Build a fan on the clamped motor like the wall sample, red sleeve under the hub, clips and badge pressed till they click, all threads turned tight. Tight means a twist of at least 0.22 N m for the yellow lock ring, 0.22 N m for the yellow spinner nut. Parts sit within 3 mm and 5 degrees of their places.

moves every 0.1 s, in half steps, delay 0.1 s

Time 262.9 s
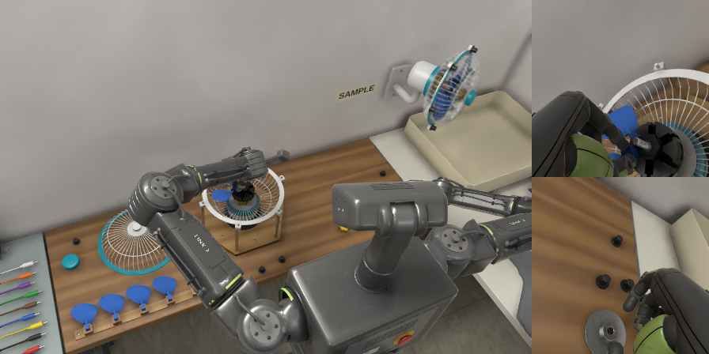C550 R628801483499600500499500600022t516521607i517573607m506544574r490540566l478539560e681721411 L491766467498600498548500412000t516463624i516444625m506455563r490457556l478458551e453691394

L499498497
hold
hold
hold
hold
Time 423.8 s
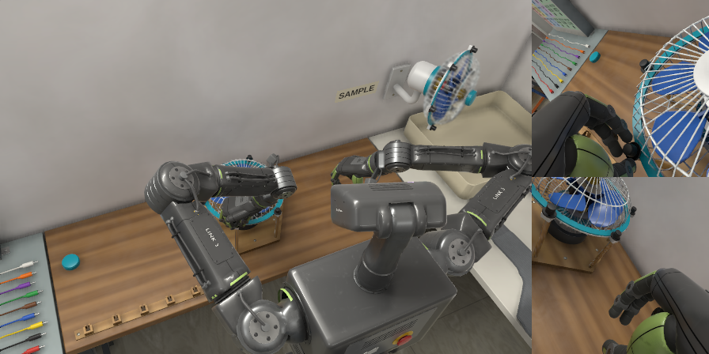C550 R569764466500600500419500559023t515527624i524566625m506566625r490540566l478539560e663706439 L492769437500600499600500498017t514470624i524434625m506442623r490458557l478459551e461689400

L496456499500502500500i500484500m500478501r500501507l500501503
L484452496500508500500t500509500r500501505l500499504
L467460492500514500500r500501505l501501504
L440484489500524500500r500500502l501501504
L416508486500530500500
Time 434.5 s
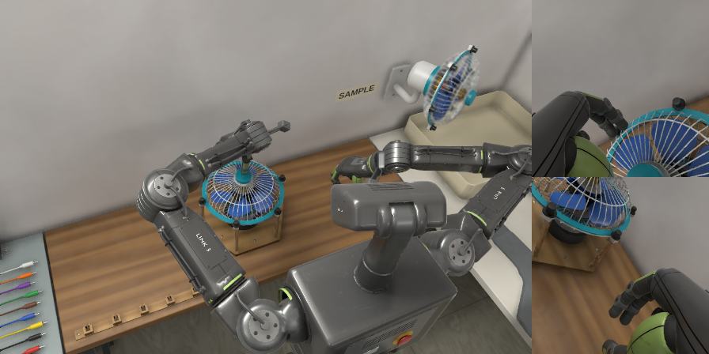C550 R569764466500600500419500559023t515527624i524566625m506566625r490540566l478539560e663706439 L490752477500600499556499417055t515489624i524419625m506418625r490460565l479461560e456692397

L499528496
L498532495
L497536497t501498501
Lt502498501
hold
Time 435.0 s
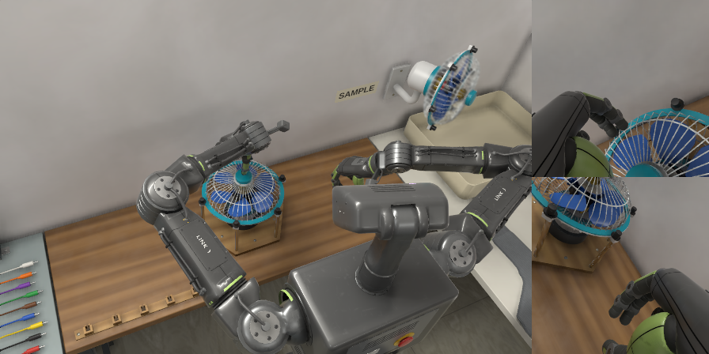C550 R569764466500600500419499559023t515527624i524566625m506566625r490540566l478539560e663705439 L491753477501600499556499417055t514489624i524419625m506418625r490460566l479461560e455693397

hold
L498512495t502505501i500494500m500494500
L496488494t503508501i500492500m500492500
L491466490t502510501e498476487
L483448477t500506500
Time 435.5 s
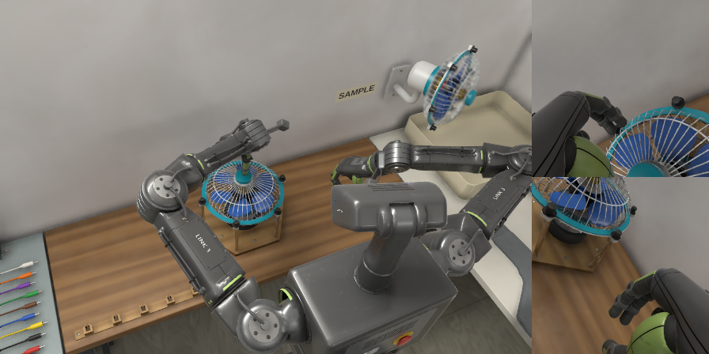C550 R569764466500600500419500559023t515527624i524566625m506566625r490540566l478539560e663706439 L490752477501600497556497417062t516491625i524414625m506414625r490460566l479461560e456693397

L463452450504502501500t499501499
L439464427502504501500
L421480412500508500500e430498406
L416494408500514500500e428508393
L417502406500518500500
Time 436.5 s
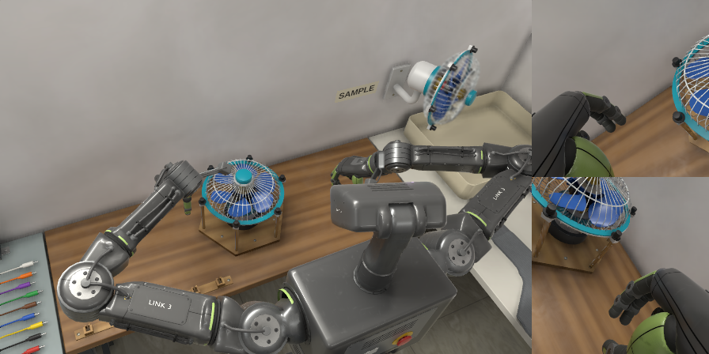C550 R569764466500600500419500559023t515527624i524566625m506566625r490540566l478539560e663706439 L455745435500600500541499409070t516496624i524411625m506411625r490460566l479461560e429699348

L439510429
L458508451
L479504475
L495500492
hold
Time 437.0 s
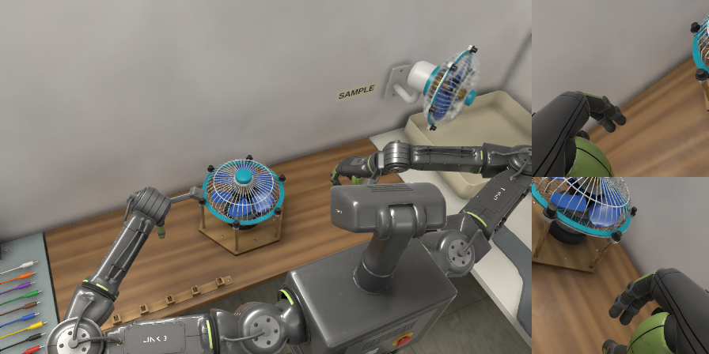C550 R569764466500600500419500559023t515527624i524566625m506566625r490540566l478539560e663705439 L443748421501600499540499408070t516496624i524411625m506411625r490460566l479461560e428709327

hold
hold
hold
hold
L503498499
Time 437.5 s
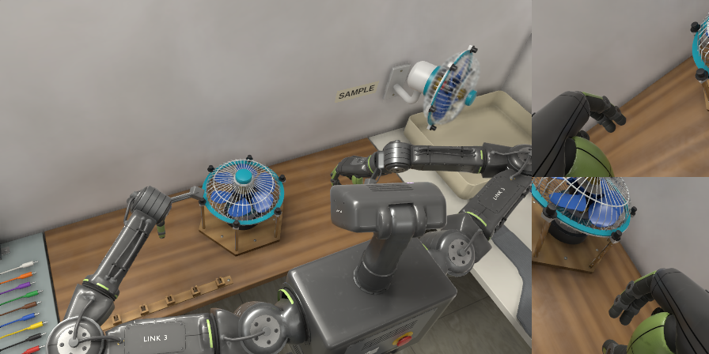C550 R569764466500600500419500559023t515527624i524566625m506566625r490540566l478539560e663705439 L443748422500600499540499409070t516496624i524411625m506411625r490460566l479461560e428709327

hold
hold
hold
hold
hold
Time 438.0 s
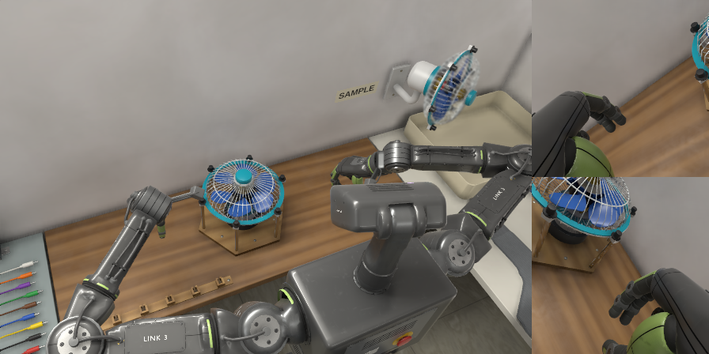C550 R569764466500600500419500559023t515527624i524566625m506566625r490540566l478539560e663705439 L443748422500600499540499409070t516496624i524411625m506411625r490460566l479461560e428709327

done
